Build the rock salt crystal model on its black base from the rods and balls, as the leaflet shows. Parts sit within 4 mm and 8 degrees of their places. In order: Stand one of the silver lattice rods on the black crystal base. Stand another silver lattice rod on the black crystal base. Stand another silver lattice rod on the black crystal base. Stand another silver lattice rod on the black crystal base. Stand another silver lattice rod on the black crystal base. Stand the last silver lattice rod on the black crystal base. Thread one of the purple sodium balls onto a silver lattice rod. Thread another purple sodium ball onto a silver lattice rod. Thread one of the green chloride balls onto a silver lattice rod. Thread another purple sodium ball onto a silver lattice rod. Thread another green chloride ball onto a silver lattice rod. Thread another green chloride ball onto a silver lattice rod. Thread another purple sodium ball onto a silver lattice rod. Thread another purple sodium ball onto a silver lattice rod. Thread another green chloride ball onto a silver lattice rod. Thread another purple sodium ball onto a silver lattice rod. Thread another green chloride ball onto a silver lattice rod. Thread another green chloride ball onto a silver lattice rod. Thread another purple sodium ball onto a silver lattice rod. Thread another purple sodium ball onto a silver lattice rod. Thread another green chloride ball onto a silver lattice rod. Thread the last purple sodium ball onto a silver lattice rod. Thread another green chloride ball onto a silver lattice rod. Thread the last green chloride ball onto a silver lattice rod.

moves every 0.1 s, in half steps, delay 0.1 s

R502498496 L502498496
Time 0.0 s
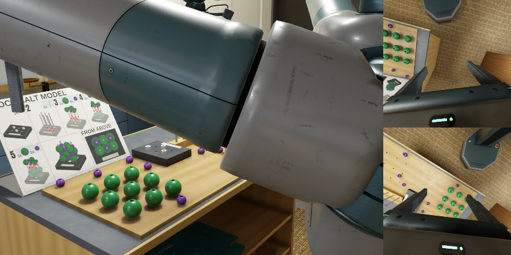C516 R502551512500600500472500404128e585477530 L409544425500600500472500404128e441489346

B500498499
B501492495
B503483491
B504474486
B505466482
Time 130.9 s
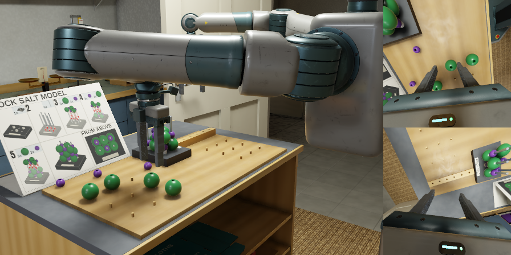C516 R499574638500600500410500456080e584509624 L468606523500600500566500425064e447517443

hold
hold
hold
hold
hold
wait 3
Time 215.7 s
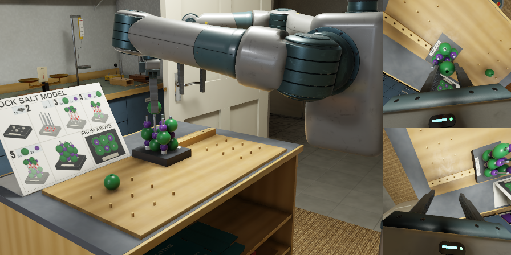C516 R499575638500600500410500456080e584508624 L467580581500600500510500401047e467509495

L499556497
L500572496
L500570496
L500554496
L502530496
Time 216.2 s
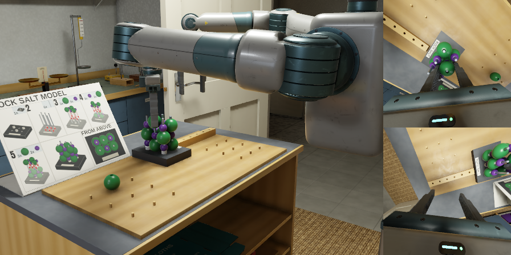C516 R499575638500600500410500456080e584508624 L466593581500600500510500401047e466517495

hold
hold
L502500496500500500510
L500498496500500500508
L499494497
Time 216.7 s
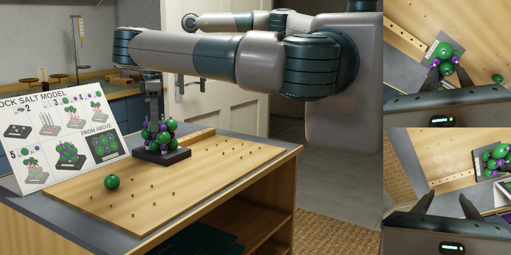C516 R499574638500600500410500456080e584508624 L466595581500600500510500401055e466518495

L499482497
L502466496
L501438494500496500500
L498414486500494500500
L488406464500490500500
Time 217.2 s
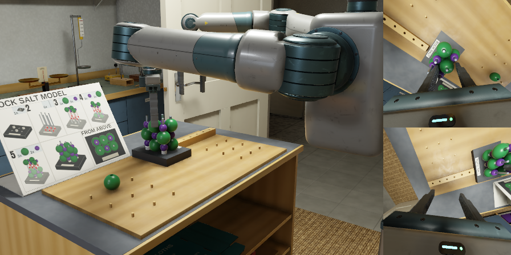C516 R499575638500600500410500456080e584508624 L466586580500600500512500401055e466513494

L476420436500486500500
L463456413500484500500
L456494399501482498509
L455528392501482498500e452508403
L456548390498482499500e456518403
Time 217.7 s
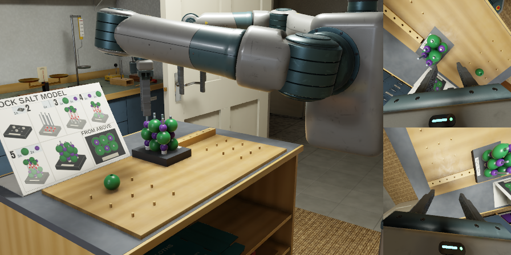C516 R499574638500600500410500456080e584508624 L459579564500600501523501403064e457508478

L456556390498482499500
L458562391498482499500
L458566391500482500500
L458568391500482500500
L457568392500482500500
